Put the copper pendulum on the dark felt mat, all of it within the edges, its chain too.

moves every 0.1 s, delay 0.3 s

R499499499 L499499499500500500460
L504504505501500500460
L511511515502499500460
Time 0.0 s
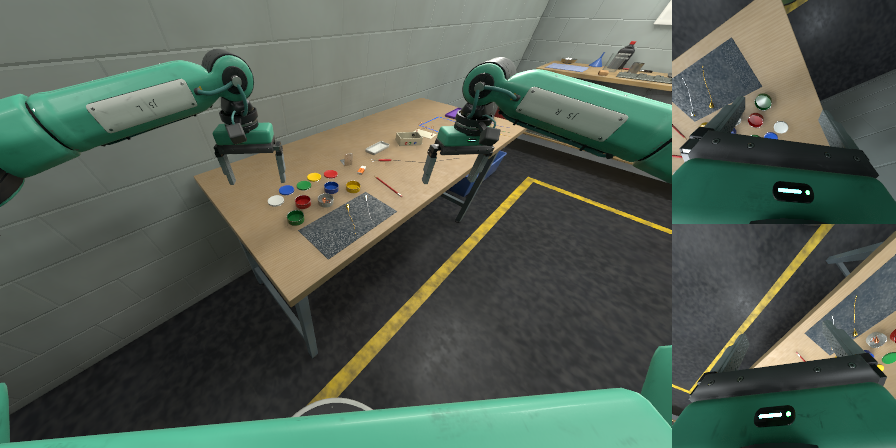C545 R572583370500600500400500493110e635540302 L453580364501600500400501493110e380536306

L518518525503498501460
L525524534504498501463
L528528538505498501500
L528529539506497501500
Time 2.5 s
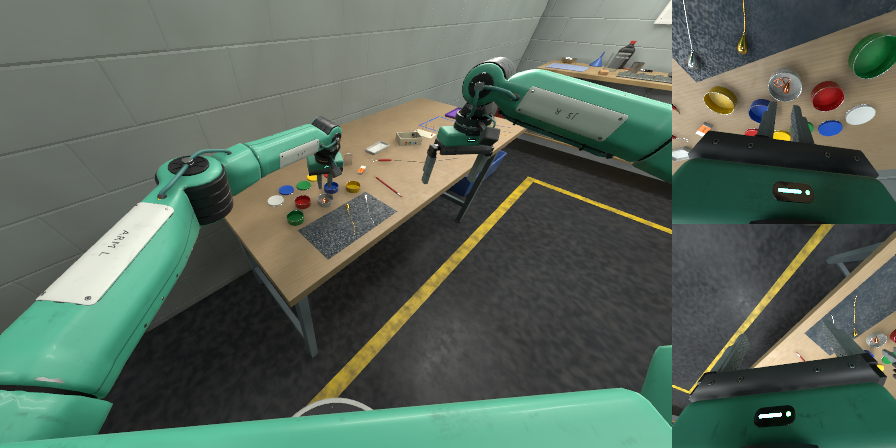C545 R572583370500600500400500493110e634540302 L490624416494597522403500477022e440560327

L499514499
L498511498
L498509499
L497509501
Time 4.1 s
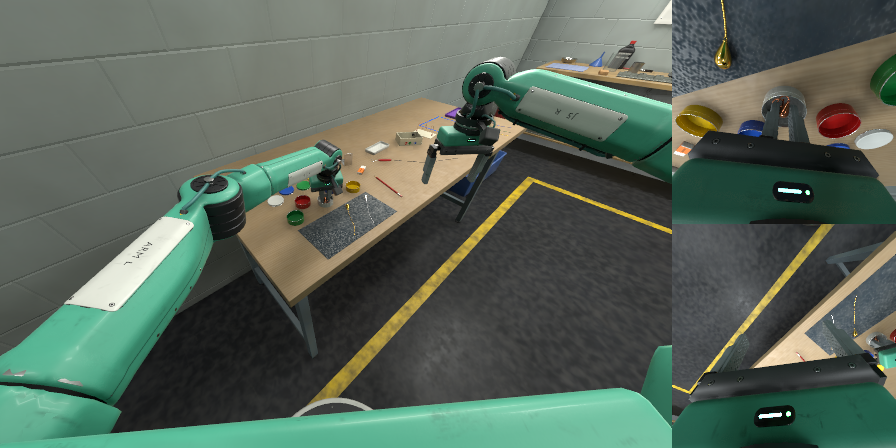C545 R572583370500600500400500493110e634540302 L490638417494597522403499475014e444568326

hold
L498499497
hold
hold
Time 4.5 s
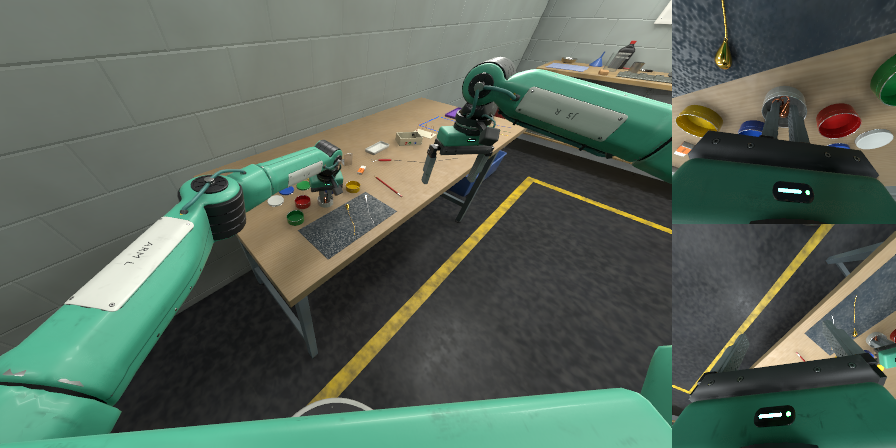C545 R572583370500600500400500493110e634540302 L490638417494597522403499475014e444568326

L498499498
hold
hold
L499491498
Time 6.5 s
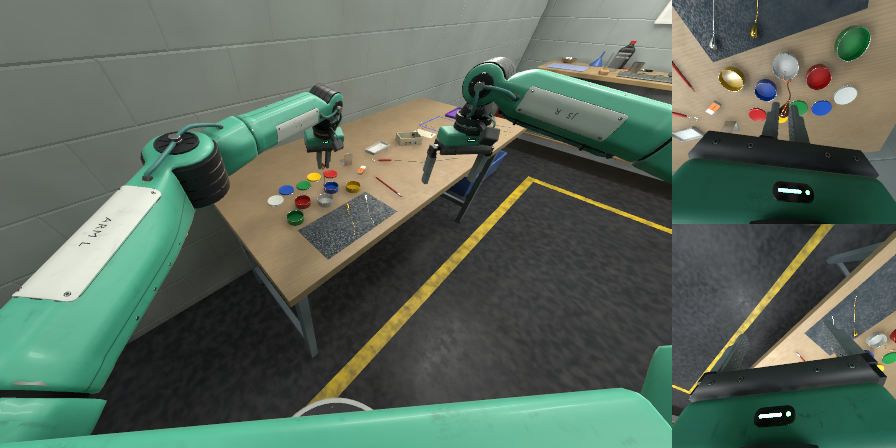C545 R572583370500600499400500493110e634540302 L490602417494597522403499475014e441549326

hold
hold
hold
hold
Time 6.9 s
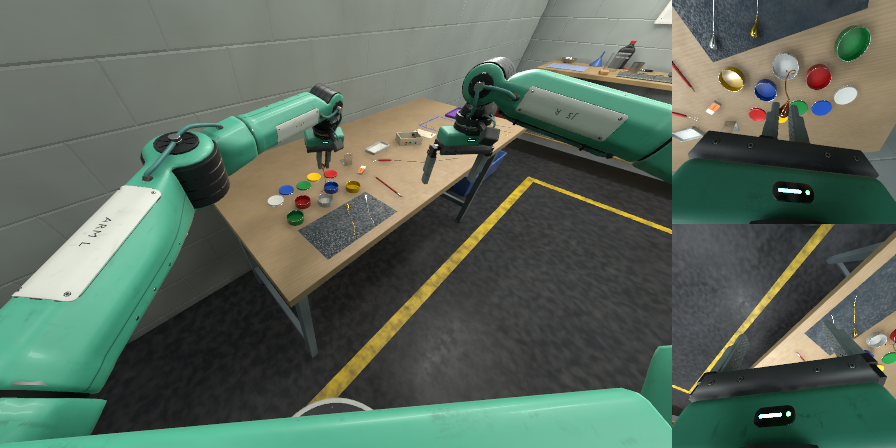C545 R572583370500600500400500493110e634540302 L490602417494597522403499475014e441549326

hold
hold
hold
L501499490
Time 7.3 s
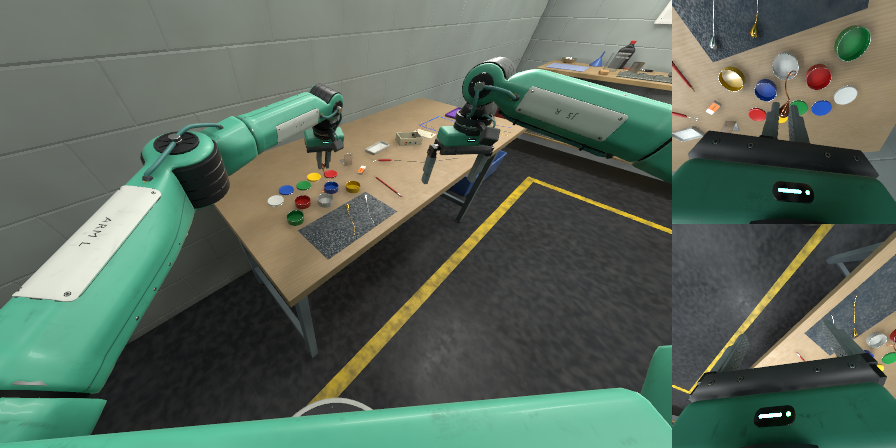C545 R572583370500600500400500493110e634540302 L490602417494597522403499475014e441549326

L504500480
L506501469500499499500
L509502461499499499500
L511502456
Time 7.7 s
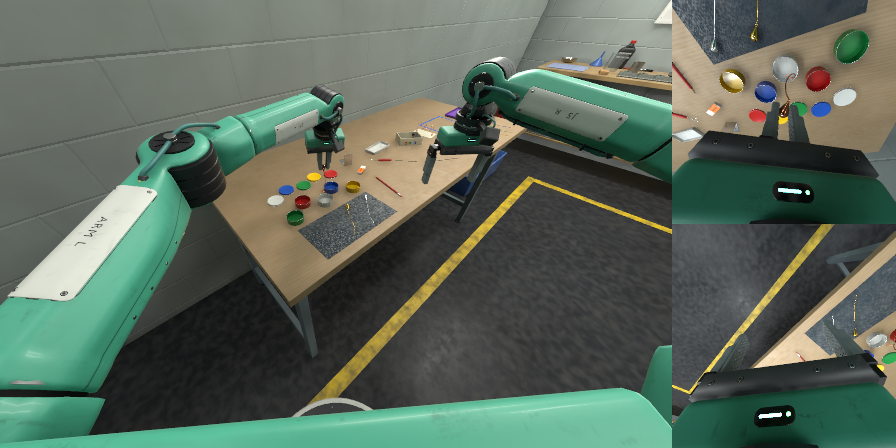C545 R572583370500600499400500493110e634540302 L491602413493597523403499475014e437548326

L512502454
L512503453e484493497
L510506454e488495498
L506516460
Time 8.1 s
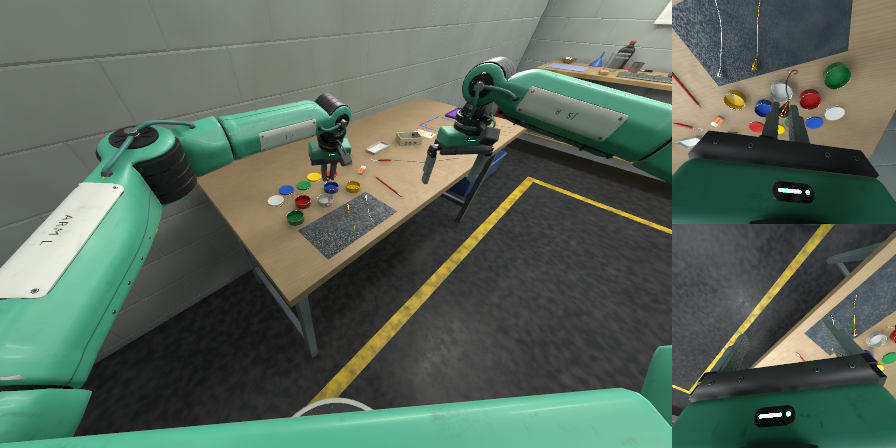C545 R572583370500600499400500493110e634540302 L496603396494597523403500475014e425546325

L502528467
R499499499 L495536480
L491538491
L489538497
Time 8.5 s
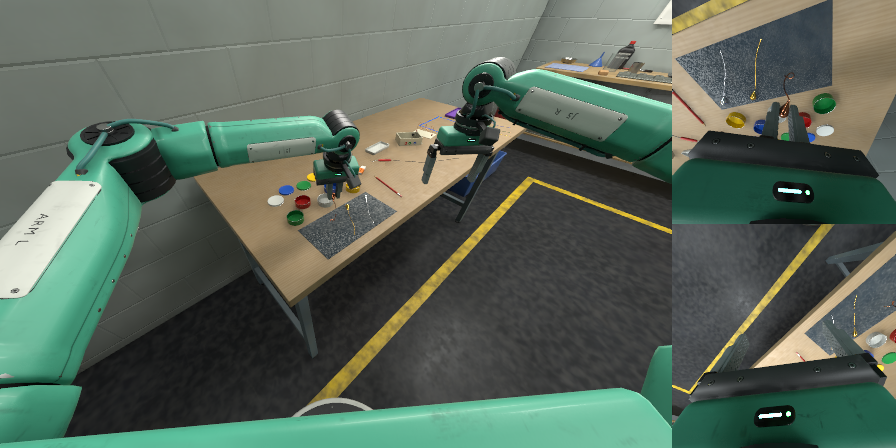C545 R572583370500600500400500493110e634540302 L499610379494597522403500475014e419546325

L489533500
L491529500
L492525499
L494521499
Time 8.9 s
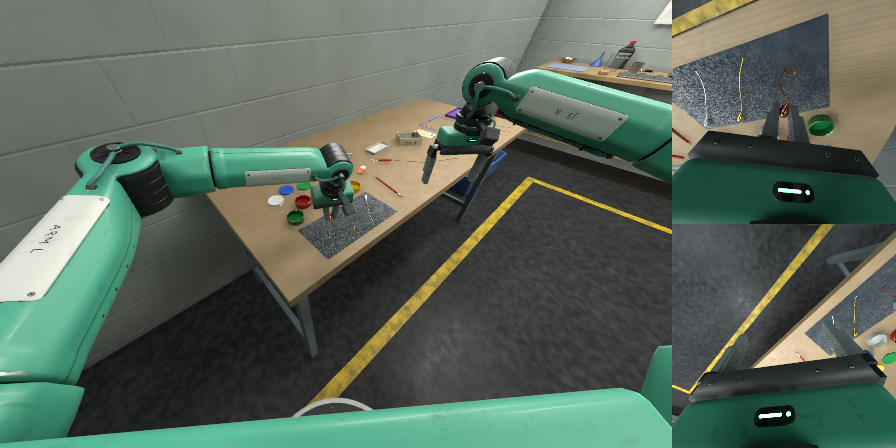C545 R572583370500600499400500493110e634540302 L495626377494597522403500474014e416554324

L495517499
L498512500
L499509500500500500516
L499505499
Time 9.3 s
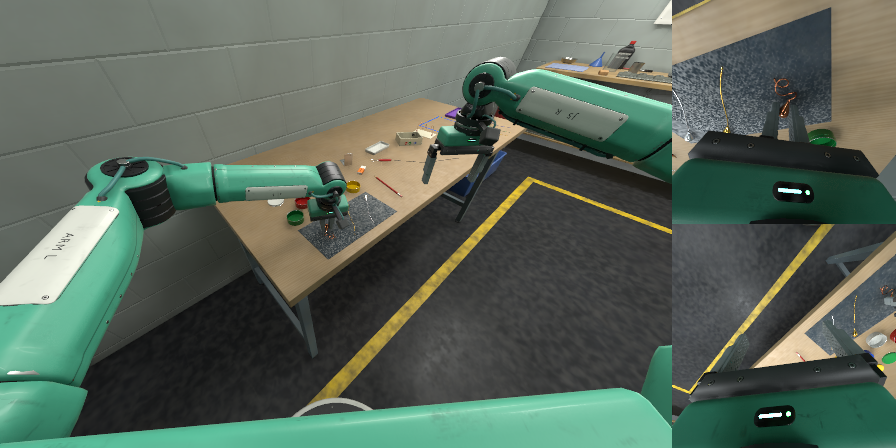C545 R572583370500600500400500493110e634540302 L493636377495597522403500475014e415559324

hold
hold
hold
hold
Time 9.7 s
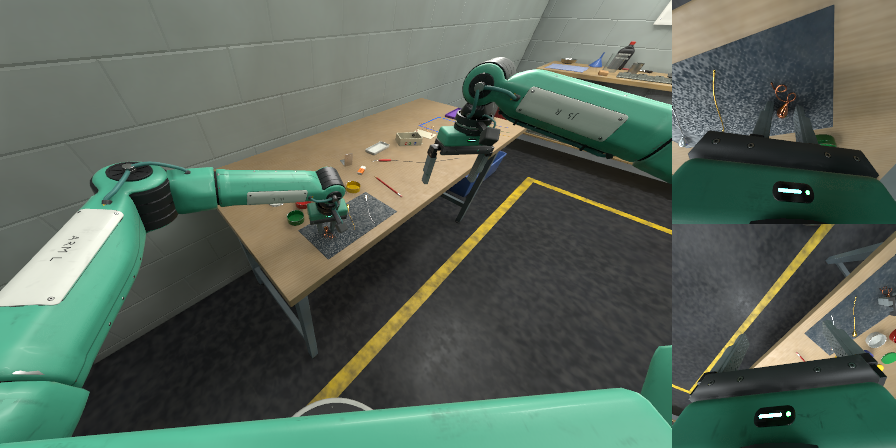C545 R572583370500600500400500493110e634540302 L493638378495597522403500475030e415561325

L500495499
L500485499500500500540
L500470499
L499459498
L499453498
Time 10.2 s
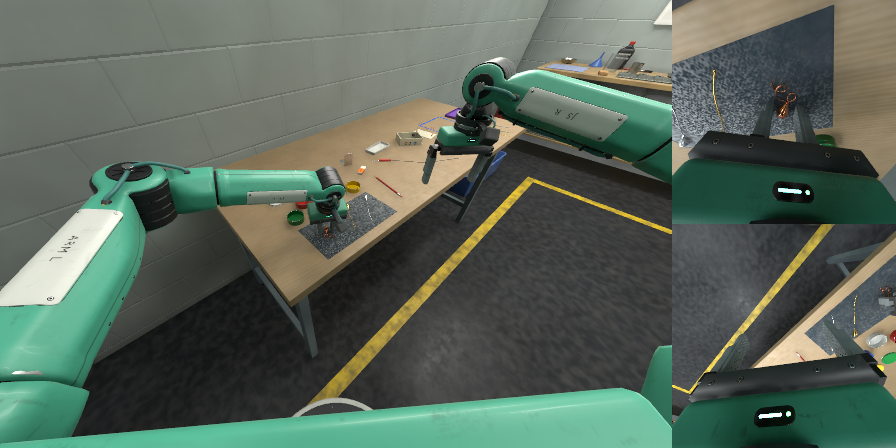C545 R572583370500600499400500493110e634540302 L493636377495598521403500475030e415559324

L499453498
L499460499
L500470499
L499482499
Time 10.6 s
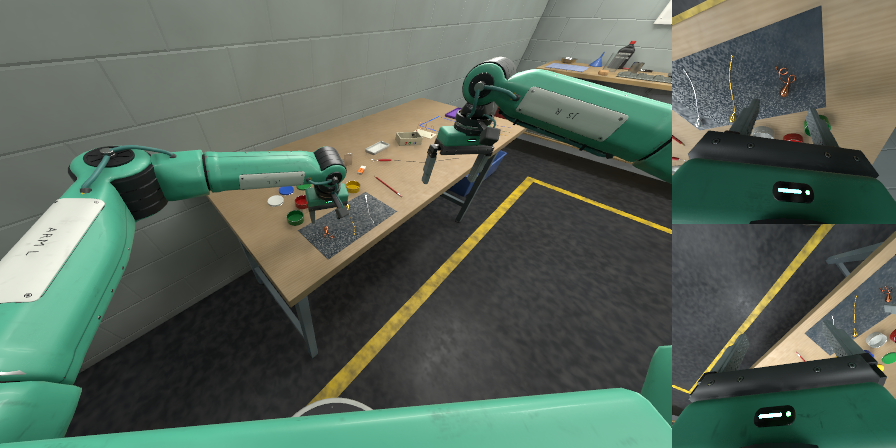C545 R572583370500600500400500493110e634540302 L493619377495597522403500475070e413550324

hold
hold
hold
hold
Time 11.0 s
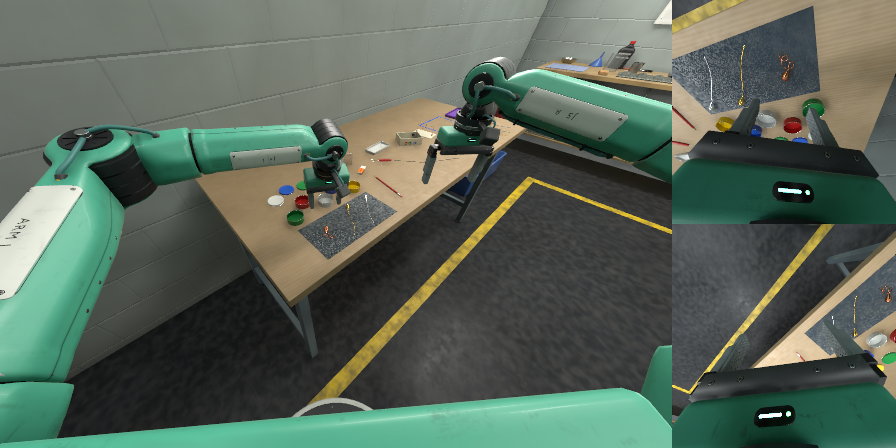C545 R572583370500600500400500493110e634540302 L493608377495597522403500475070e413545323

hold
L500499500
hold
hold
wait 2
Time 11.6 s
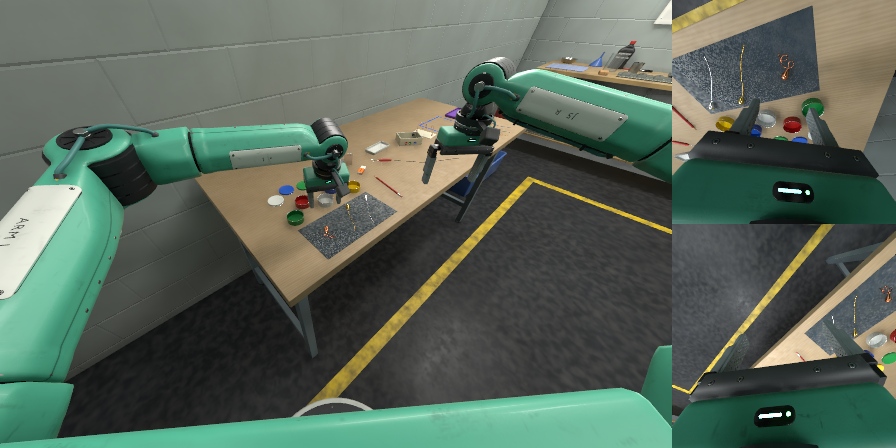C545 R572583370500600500400500493110e634540302 L493608378494597522403500475070e413546323

hold
hold
hold
hold
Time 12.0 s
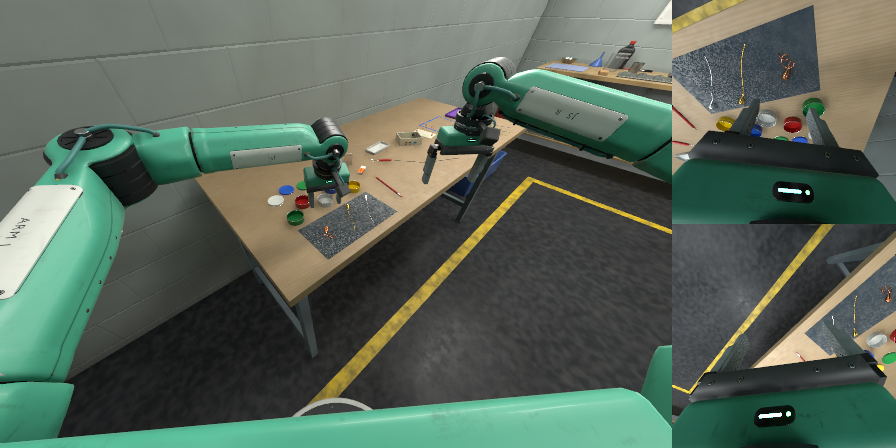C545 R572583370500600500400500493110e634540302 L493608378494597522403500475070e413546323

hold
hold
hold
hold
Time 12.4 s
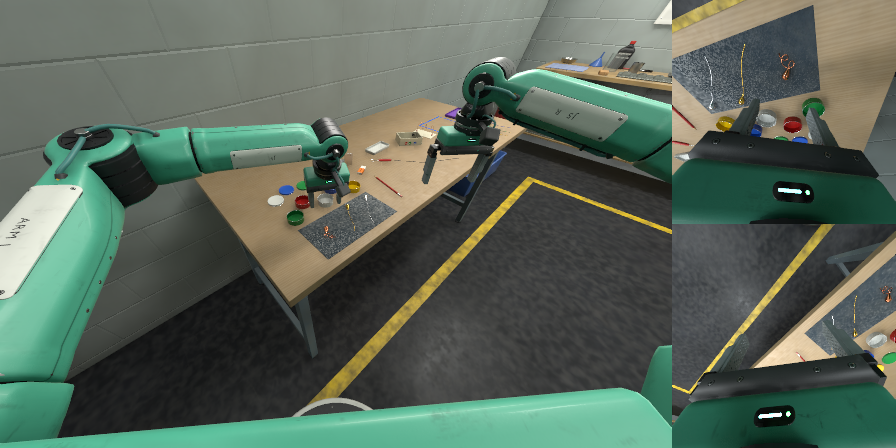C545 R572583370500600500400500493110e634540302 L493608378494597522403500475070e413546323

done
